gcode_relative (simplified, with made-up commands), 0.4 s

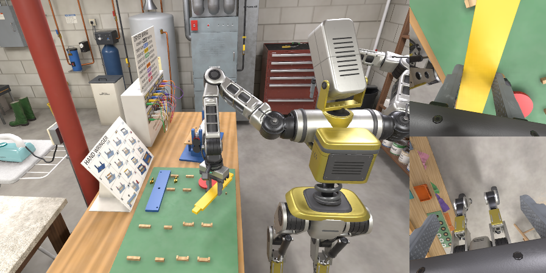R 395 -80 361, 0 0 -100, 0 -100 0, 110. L -38 442 121, -1 -1 -100, 52 86 -1, 40. Base. Camera -818 391 833, 86 9 -50, 8 -100 -4

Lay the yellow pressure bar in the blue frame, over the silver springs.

T2 G91 G1 X42.0 Y26.1 Z15.5 A0.0 B-0.1 C-17.2 S28.3
